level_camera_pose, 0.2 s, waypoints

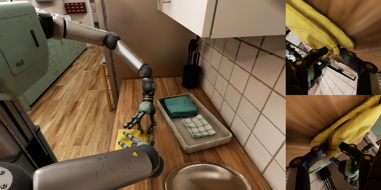R -25 570 434, -13 66 74, -86 -44 24, 21, tips 0 -20 145, 23 99 133, 0 18 146, -23 100 132. L -12 574 545, -12 67 -73, 85 45 27, 21, tips 0 20 145, 23 -101 130, 0 -18 146, -23 -98 133. Base. Camera 1524, -2 55 84, 100 4 0
R494642359487566574414456524021t500500500i500500500m500500500r500500500 L497643386488567427585545527021t500500500i500500500m500500500r500500500 B500500500

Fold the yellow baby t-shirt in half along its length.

Ri500504496m500501500r500504496 Li500498499m500499500r500495495
